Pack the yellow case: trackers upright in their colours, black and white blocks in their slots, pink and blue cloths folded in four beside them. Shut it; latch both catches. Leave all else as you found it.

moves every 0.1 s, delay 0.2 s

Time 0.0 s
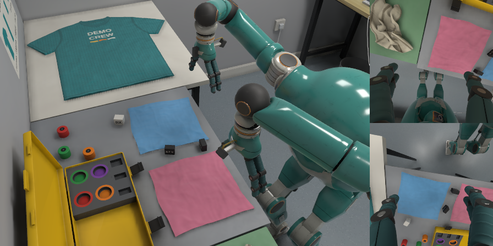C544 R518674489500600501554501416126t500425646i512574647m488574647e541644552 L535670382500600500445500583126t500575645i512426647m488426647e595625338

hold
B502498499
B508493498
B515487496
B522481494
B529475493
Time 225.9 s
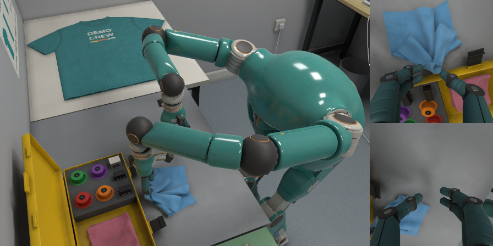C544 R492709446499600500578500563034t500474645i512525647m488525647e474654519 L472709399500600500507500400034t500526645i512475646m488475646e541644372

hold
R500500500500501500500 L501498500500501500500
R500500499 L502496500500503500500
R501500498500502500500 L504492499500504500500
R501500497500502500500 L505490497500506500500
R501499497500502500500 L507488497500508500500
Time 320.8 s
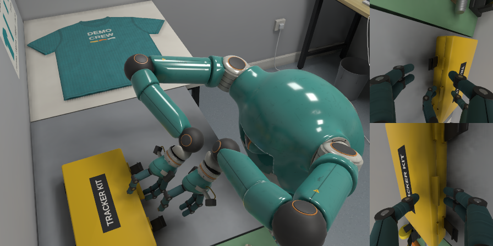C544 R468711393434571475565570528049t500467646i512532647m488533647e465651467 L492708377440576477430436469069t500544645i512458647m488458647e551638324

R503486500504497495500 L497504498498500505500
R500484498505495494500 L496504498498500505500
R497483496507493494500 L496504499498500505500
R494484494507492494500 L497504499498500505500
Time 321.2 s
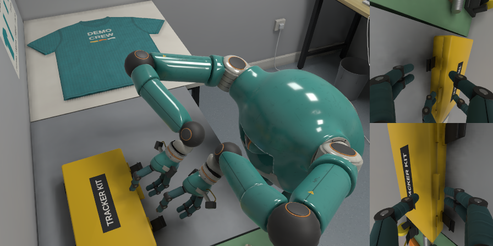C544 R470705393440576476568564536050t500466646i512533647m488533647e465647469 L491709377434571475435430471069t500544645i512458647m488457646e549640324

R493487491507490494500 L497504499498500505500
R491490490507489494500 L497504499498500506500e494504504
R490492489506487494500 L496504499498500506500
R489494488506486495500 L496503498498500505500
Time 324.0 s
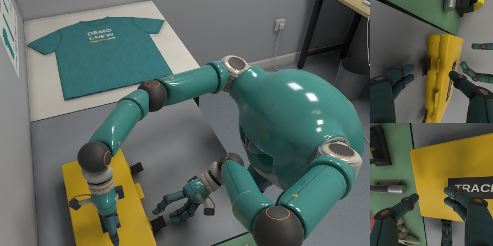C544 R456701354509597476463526589050t500466646i512533647m488533647e477656438 L487713375423557471448418476069t500544645i512458647m488457646e544646326

R499508499
R500507499
R500505500
R500503500
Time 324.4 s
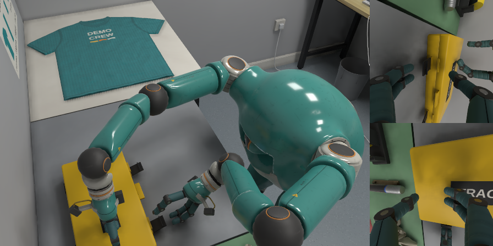C544 R456704353509597476463526589050t500466646i512533647m488533647e477658437 L487713375423557471448418476069t500544645i512458647m488457646e544646326

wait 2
R500500500
hold
L499500500
R500501500 L498500499
L496500498
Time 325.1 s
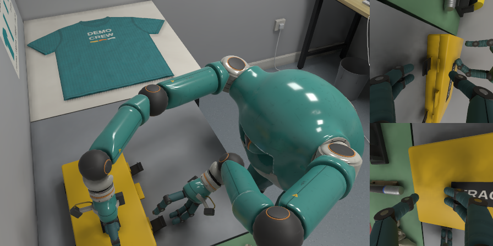C544 R456705353509597476463526589050t500466646i512533647m488533647e477658437 L487713375423557471448418476069t500544645i512458647m488457646e544646326

R500502500 L493501497
R500503500 L491502497
R500503500 L490502496
R500504500 L490501496
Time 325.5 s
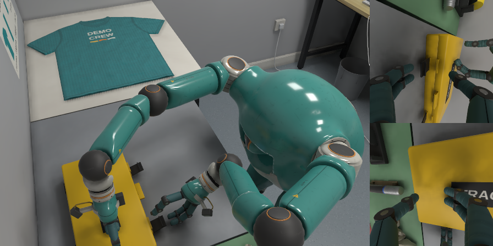C544 R456706353509597476463526589050t500466646i512533647m488533647e477659437 L485713375423557471448418476069t500544645i512458647m488457646e544647325

R500505500 L492500497
R500506499 L493500497e500497502
R500506499i500501500 L494500497
R500507499 L496500498
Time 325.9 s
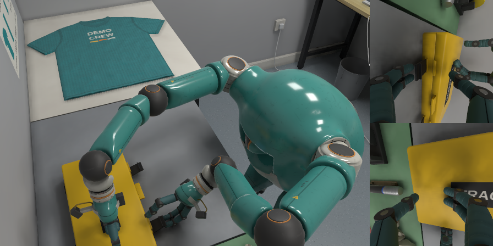C544 R456706354509597476463526589049t500466646i512532646m488532646e477659437 L481713373423557471448418476069t500544645i512458647m488457646e545646325

Ri500502501m500502501
Rm500503501 L499501499
Ri500503501
hold
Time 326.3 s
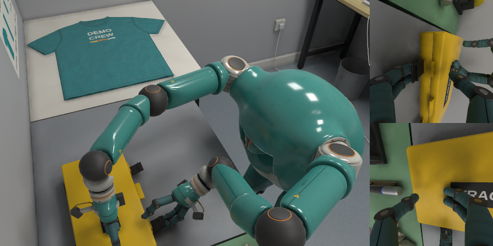C544 R456706354509597476463525589048t500466646i512531646m488531646e477659437 L480713373423557471448418476069t500544645i512458647m488457646e545646325

Ri500504501m500504502
L499499500
Rm500505502 L499497500
R500508499i500504501 L499495499
R500509499i500505501 L499493499
R500510499m500505502 L498493499
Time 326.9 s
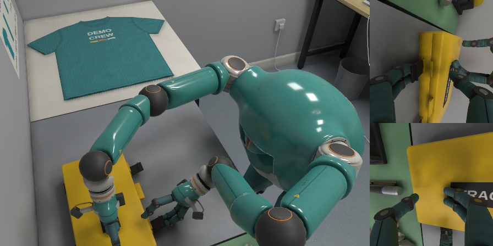C544 R456706354509597476463525589048t500466646i512532646m488532646e477659437 L479712373423557471448418476069t500544645i512457647m488457647e545646325

Rm500506502 L498493499
R500511499 L497493499
Ri500506501 L496494499
Rm500507502 L495495498
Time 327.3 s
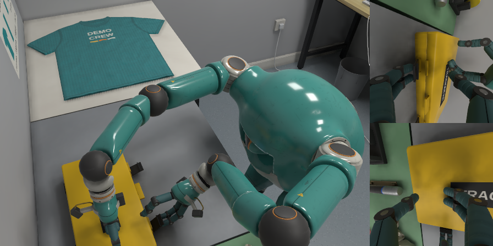C544 R456706354509597476462525589048t500466646i512532646m488532646e477659437 L479709372423557471448418476069t500544645i512457647m488457647e546644325

L495495498
Ri500507501 L496495498
L495496497
Rm500508503 L495497497
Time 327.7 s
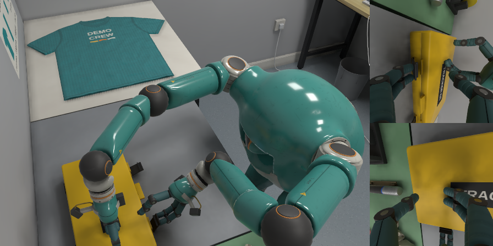C544 R456706354509597476462525589048t500466646i512532646m488532646e477659437 L477706372423557471448418476069t500544645i512457647m488457647e547643325

L495497498
Ri500508501 L496498498
Rm500509502 L496498498
L496499498
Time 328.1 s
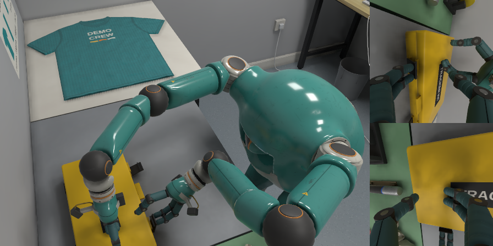C544 R456706354509597476462525589049t500466646i512533646m488531646e477659437 L476705371423557471448418476069t500544645i512457647m488457647e548642324

Rm500510502 L496499498e500496502
L496499498
hold
Rm500510502
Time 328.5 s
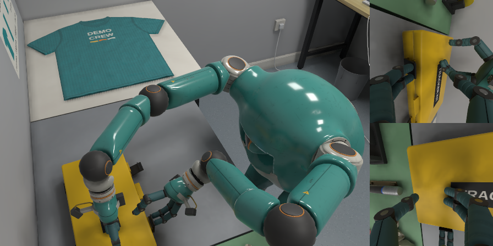C544 R456706353509597476462525589049t500466646i512533646m488532646e477659437 L474704371423557471448418476070t500544645i512456646m488456646e548641325

hold
Lm500502500
Rm500511502 Li500502500
hold
L498501499i500503500
L497501499m500503500
Ri500506502 L496501498
L496500498
Rm500511503 L496500498
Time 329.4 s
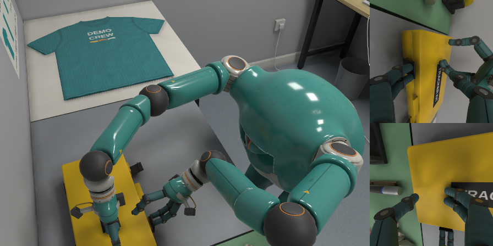C544 R456706353509597476462525589050t500466646i512534646m488532646e477659437 L474704370424558471447418476071t500544645i512456646m488456646e548641325

Rm500512502 Li500504500
Ri500505501 L496501498i500505501m500504501
Lm500505501
hold
Li500505500
Li500506500m500505500
Ri500504501
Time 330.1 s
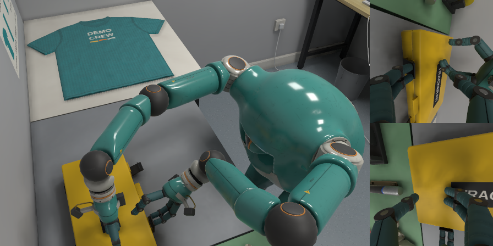C544 R456706353508597476462525589050t500466646i512534647m488533647e477659437 L474704370424558471447419476070t500544645i512456647m488456647e548641325

L495500497m500505500
L494500497m500505500
Rm500513502 L493500497i500506500
Lm500506500
L493501497i500507500
hold
Lm500507500
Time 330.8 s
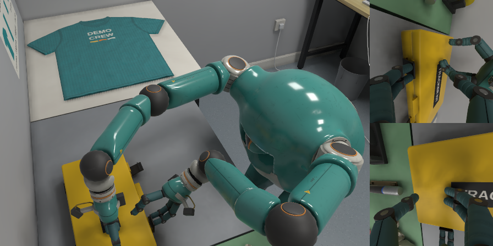C544 R456706353508597476462525589050t500466646i512534647m488533647e477659437 L474704370424559472446419476071t500544645i512455647m488456647e548641325

Ri500503501 Li500508500
hold
Ri500503500m500513501 Lm500507500
R500513500 L493500497
Rm500514501
R500513499m500514502 L492500496m500507500
R500514499i500503501 L491500496i500508500
Lm500508500
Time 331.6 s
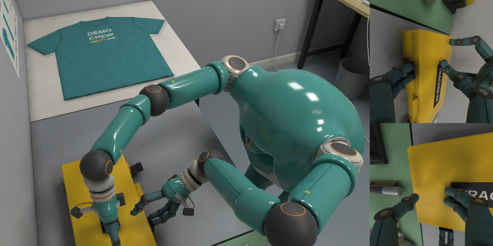C544 R456706353508597476462525589050t500466646i512534646m488533646e477659437 L473704370425559472446419476070t500544645i512456646m488456646e548641325

L492500496i500509501
L492500496
hold
Ri500502502m500515503 Li500510500
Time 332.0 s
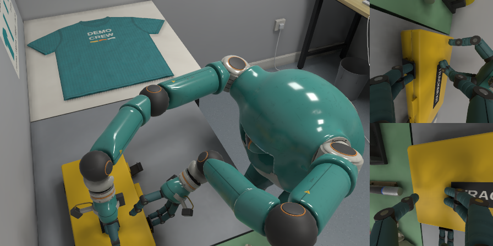C544 R456706353508597476462525589050t500466646i512534646m488532646e477659437 L473704370425559472446419476071t500544645i512456647m488456646e548641324

Lm500509500
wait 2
R501514499 L494501497i500511500
R501513499m500516502 L496501498
R501512499i500502501 L498500499m500509500
R501511500 L501500500
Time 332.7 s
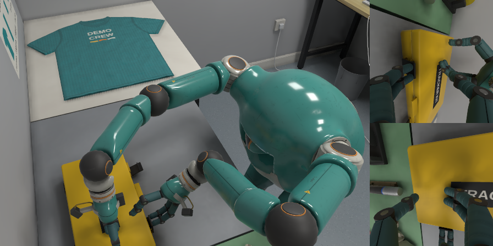C544 R456706353508597476462525589050t500466646i512533647m488532647e477659437 L473704370425559472446419476070t500544645i512456647m488457646e548641324

R501509500 L504500501
R501508500 L507500502
L509500503i500503500m500501500
R501507500i500501500 L509500504i500495500m500495500e500496502
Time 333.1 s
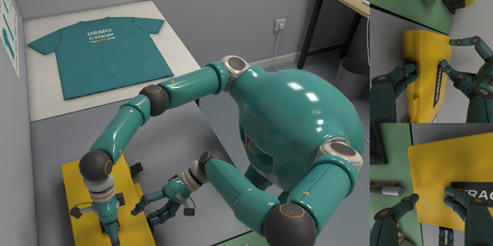C544 R456706353508597476462525589050t500466646i512534647m488533647e477658437 L474704370424558471447418476063t500544645i512464647m488464647e548641324

L507501503i500492500m500493500
L504501502
L502501501i500495500
Ri500500499m500514501 Lm500498500
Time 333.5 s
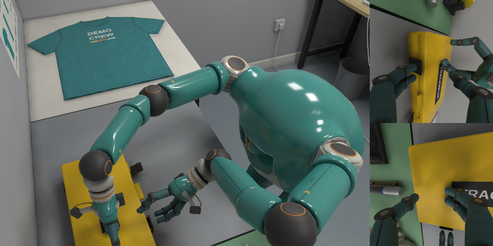C544 R456706353509597476462526589051t500466646i512534647m488534647e477659437 L478704372423557471448418476067t500544645i512460647m488460647e548640325

Ri500499499
Rm500513501
Ri500499500 L500500500
R500506501 L500500502
R500503501m500512501 L501500504
R500499501 L501501508
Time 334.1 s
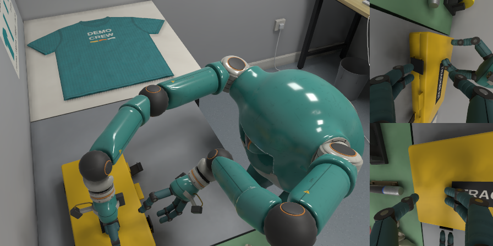C544 R456706353509597476462526589051t500466646i512533646m488534647e477659437 L479704372423557471448418476069t500544645i512457647m488457647e548640325

R499495502 L502502512
R497492506m500506500 L501502516
R496490510m500495500 L500502520
R494491515m500490499 L497503524e480501521
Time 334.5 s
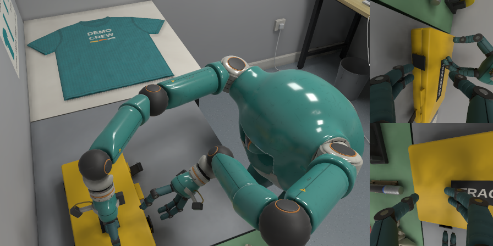C544 R456704354509597476463526589056t500466646i512533646m488545648e476657438 L479705376423557471448418476069t500544645i512457647m488457647e544641328

R491494521m500490499 L494504526e479500524
R489498526m500493499 L492503528e479501526
R488500529 L491503529e480503526
R487500531 L491504530e480505528
